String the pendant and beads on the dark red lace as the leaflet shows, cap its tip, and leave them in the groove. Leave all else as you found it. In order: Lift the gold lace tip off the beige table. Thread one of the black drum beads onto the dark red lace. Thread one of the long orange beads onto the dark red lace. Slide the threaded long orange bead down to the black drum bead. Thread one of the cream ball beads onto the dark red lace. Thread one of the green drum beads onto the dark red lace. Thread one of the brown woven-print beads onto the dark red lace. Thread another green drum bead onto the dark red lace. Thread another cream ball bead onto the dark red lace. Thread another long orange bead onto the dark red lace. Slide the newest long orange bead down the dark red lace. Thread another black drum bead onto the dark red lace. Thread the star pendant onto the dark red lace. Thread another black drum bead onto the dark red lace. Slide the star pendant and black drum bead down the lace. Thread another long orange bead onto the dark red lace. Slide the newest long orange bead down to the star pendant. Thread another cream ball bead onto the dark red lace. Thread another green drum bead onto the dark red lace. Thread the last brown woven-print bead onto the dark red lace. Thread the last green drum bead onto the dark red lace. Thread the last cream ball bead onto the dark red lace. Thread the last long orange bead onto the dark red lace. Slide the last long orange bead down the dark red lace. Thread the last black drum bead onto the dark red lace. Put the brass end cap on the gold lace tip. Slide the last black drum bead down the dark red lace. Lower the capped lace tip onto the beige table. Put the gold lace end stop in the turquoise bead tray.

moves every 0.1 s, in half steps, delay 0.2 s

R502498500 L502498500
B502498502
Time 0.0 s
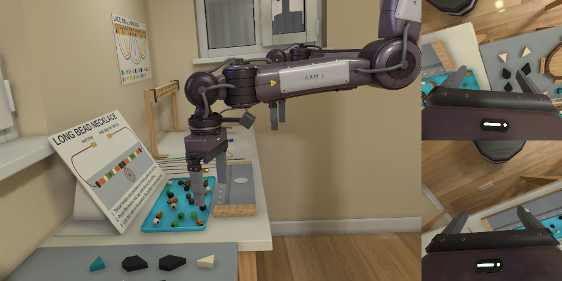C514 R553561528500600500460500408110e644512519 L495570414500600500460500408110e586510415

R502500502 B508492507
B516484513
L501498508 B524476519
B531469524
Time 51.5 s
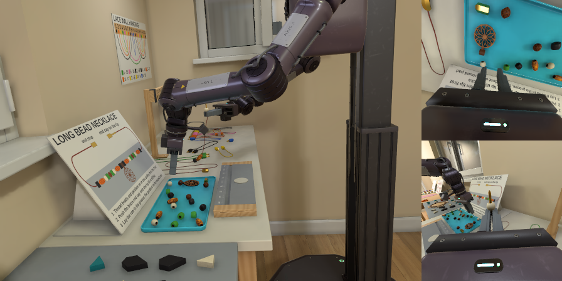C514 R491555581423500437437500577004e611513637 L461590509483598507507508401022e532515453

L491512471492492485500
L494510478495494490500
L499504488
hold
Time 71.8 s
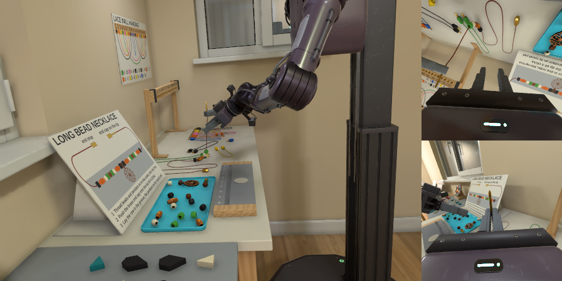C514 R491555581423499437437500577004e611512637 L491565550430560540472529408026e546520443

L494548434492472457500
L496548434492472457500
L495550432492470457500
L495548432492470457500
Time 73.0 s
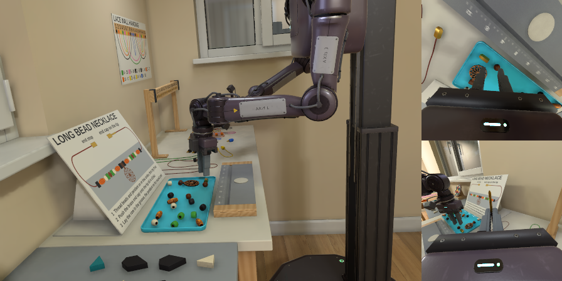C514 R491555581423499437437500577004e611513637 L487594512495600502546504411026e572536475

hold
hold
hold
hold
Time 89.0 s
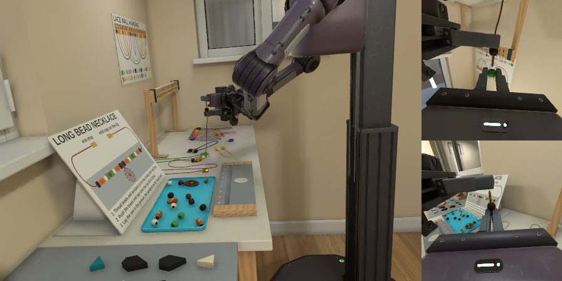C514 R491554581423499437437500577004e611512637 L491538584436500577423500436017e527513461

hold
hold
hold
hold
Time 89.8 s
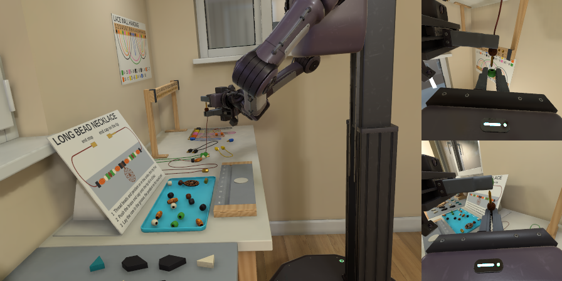C514 R491554581423499437437500577004e611512637 L491539584436500577423500436017e527513460

L504512500
L504512498
L502512498
L502512498
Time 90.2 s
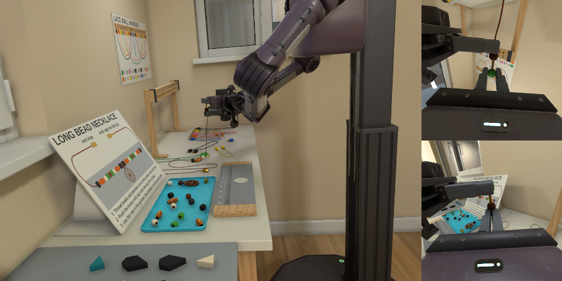C514 R491554581423499437437500577004e611512637 L492541584436500577423500436017e528514461

hold
hold
hold
L502498498500500500510
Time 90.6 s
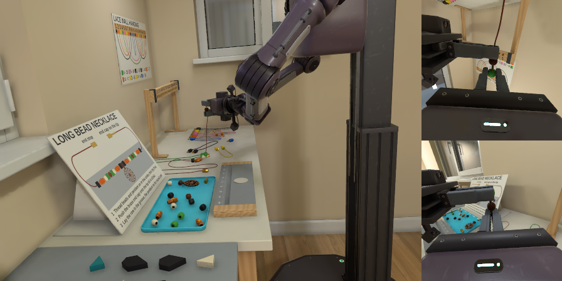C514 R491554581423499437437500577004e611512637 L492543584436500577423500436017e529515462

L502498498500500500506
hold
hold
hold
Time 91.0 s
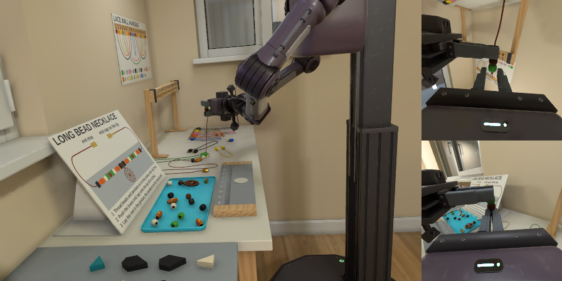C514 R491554581423499437437500577004e611512637 L492543584436500577423500436027e529515462

L502496496
L500492496
L500492496498500502500
L502496498
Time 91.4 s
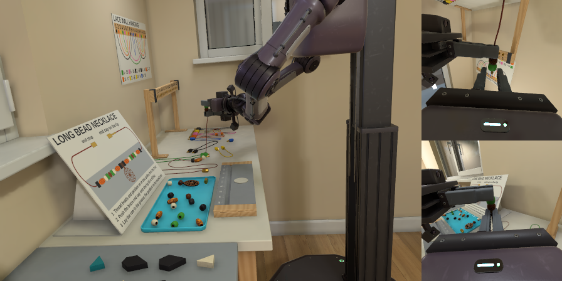C514 R491554581423499437437500577004e611512637 L492543584436500577423500436023e529515462

L502498498500500500500
L502498498500500500477
hold
hold
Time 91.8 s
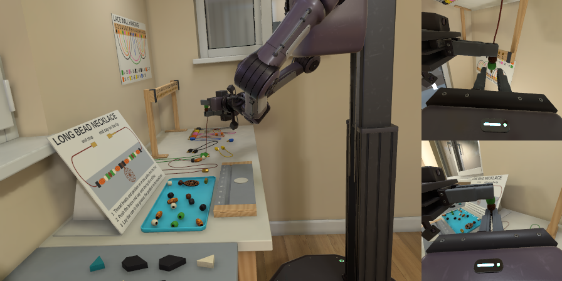C514 R491554581423499437437500577004e611512637 L491542584436501577423499436023e529514461

hold
hold
hold
hold
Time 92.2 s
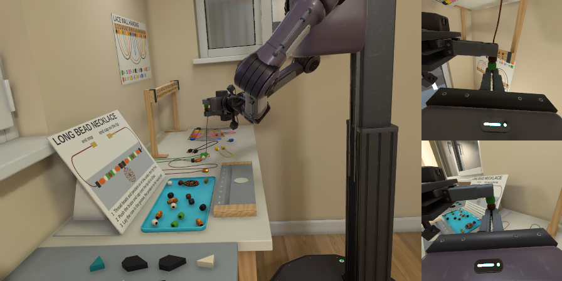C514 R491554581423499437437500577004e611512637 L491542584436501577423499436004e529514461

hold
R502498498500500500510
R502498498500500500509
hold
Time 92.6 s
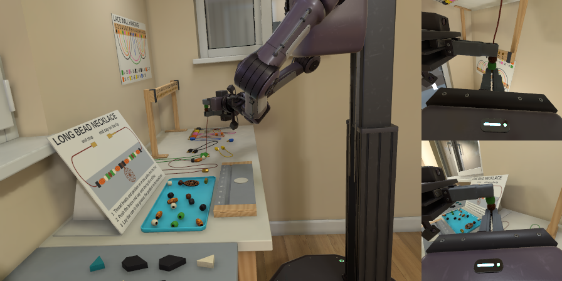C514 R491554581423499437437500577004e611512637 L491542584436501577423499436003e529514461

hold
R502500498500500500497
R502500498500500500494
hold
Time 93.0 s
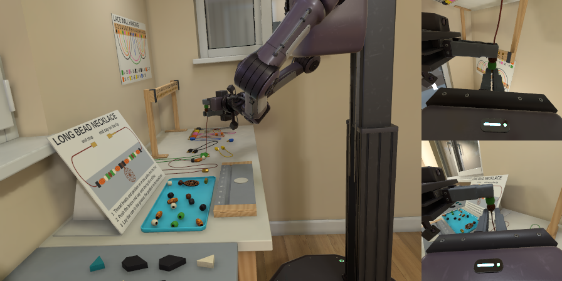C514 R491554581423499437437500577011e611512637 L491542584436501577423499436003e529514461

R502504498502500498508
R500514498504500496500
R498534500507500493500
R496556500511500489500 L504496498502500500500
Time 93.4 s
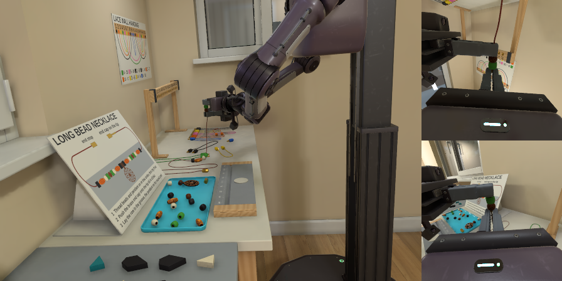C514 R491555581423500437437501577005e611512637 L491543584436501577423499436003e529514461

R492576501513500485500
R486596501516500480500
R482600504518500478500
R482592506518500478512
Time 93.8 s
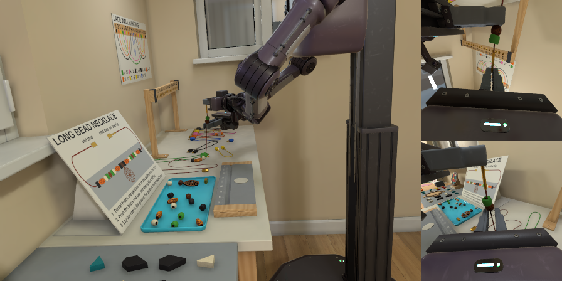C514 R489570582423513437437500577013e607514636 L492542584436500577423499436003e529514461

R503564514513500485500
R537528525507500493500e517494506 L502498498
R555508533
R557500531
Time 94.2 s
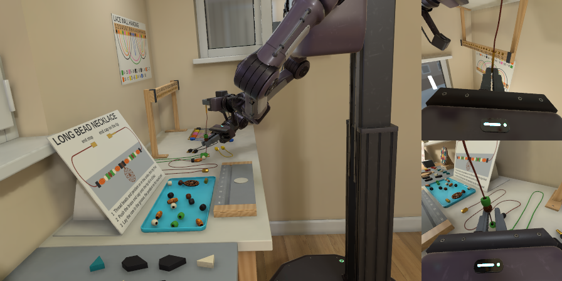C514 R488587585426530439437501577018e599518635 L491542584436500577423500436003e529514461

R545498524
R528498515
R515498507
hold
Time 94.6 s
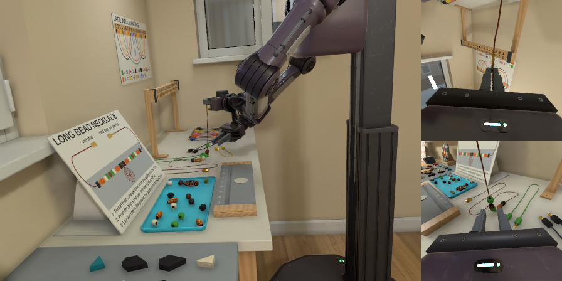C514 R499588591426530440437500577025e607513638 L492542584436500577423499436003e529514461

hold
hold
hold
R502488498498500502500
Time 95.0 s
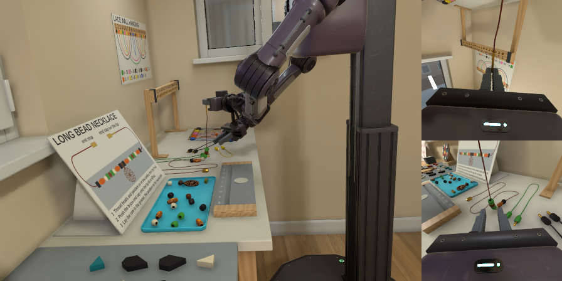C514 R500588592426530440437500577025e608512639 L491542584436500577423499436003e529514461

R502476496496500504500
R502458496493500509500
R501436492489500513500
R501414490486500517500
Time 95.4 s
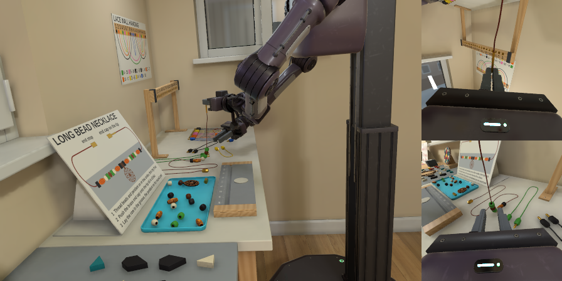C514 R500584591426527439437500577025e608511639 L491542584436500577423499436003e529514461

R501398488482500522500
R494396482482500522500e524494496
R486408477484500520500
R473442468489500513500
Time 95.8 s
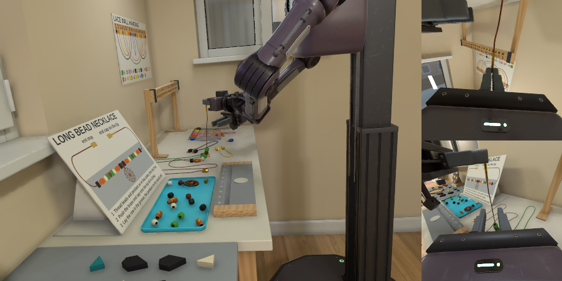C514 R500565589423509437437500577025e613507641 L491542584436500577423499436003e529514461

R462474463
R469492471
R482498482
R495500490
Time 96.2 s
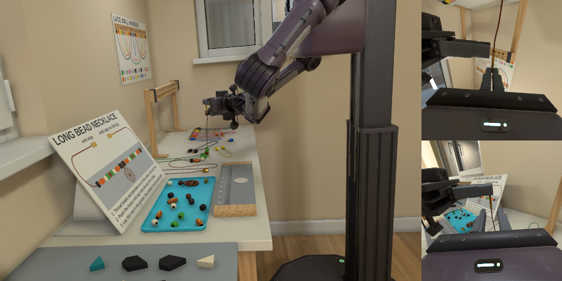C514 R493554583423500437437501577025e613510638 L491542584436500577423500436003e529514461

R500498496
hold
R502498498500500500475
hold
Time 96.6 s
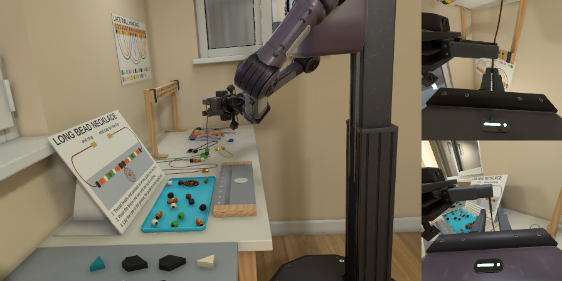C514 R491554581423500437437501577025e611512638 L491542584436500577423499436003e529514461

hold
hold
hold
hold
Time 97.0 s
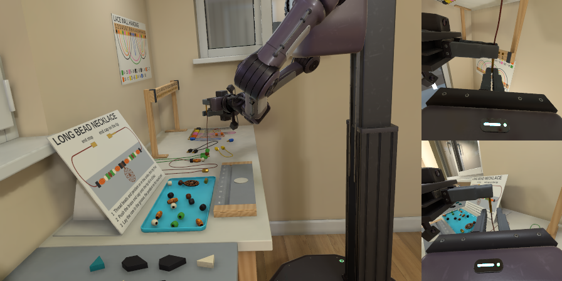C514 R491554581423500437437501577014e611512637 L491542584436500577423499436003e529514461

hold
hold
hold
hold
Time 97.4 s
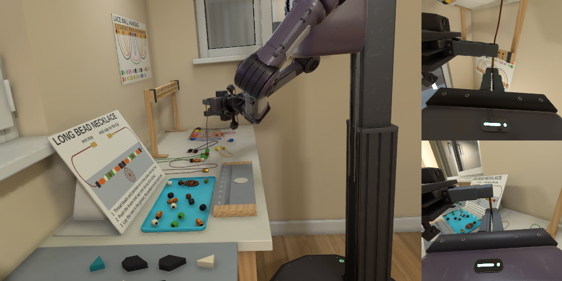C514 R491554581423500437437501577004e611512638 L491542584436500577423499436003e529514461

hold
L502498498500500500510
L502498498500500500509
hold
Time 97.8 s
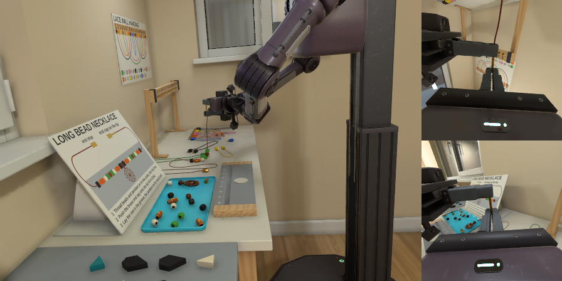C514 R491554581423500437437501577004e611512638 L491542584436500577423500436003e529514461

hold
L504498498500500500513
L509500489498502500500
L516502478494502499500
